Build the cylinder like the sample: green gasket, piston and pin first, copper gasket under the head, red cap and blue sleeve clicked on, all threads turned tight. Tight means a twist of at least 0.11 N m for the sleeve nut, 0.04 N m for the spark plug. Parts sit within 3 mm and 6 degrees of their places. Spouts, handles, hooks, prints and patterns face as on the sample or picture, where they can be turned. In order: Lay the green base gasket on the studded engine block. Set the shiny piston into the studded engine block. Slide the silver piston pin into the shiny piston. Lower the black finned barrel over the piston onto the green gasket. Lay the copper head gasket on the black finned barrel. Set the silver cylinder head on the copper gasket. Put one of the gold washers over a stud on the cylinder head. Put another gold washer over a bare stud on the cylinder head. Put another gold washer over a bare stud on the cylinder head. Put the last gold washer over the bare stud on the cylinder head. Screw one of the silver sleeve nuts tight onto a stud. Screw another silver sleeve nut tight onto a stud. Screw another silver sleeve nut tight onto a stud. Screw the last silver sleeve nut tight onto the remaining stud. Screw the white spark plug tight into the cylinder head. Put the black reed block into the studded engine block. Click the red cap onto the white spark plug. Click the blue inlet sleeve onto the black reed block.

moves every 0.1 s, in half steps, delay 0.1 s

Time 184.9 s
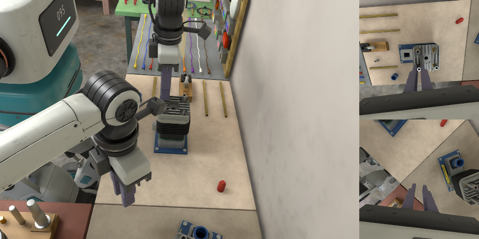C546 R480629320500600500561500421022e424568271 L498623396500600500498500400010e485554470

L502498500500606500500e502510501
L502498500500602500500
L502498500500586500500
L502498500500564500512
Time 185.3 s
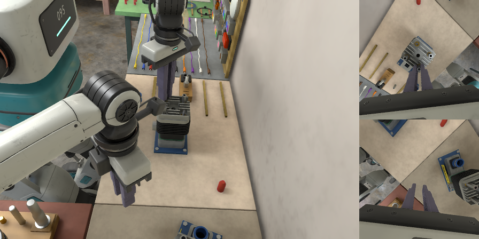C546 R480629320500600500561500421022e424568271 L498623396500600500426500433010e486557470

L502498500500536498500
L502498500500514498500
L502498500500504500500
hold
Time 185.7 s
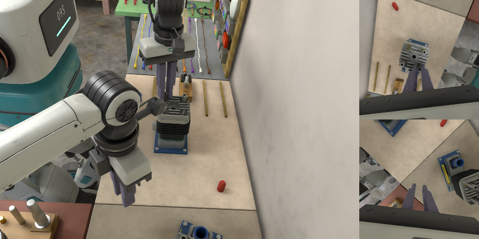C546 R480629320500600500561500421022e424568271 L498623396500600500409500459022e487559470

hold
hold
hold
L498500500500456500500
L500500500500414500500
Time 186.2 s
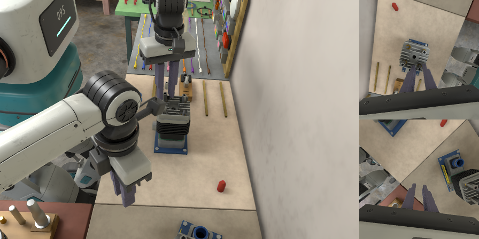C546 R480629320500600500561500421022e424568271 L498623396500600500411500455022e486559470

L500500500500402500500
L500500500500402500500e496482499
L500500500500400500500
L500500500500400500500
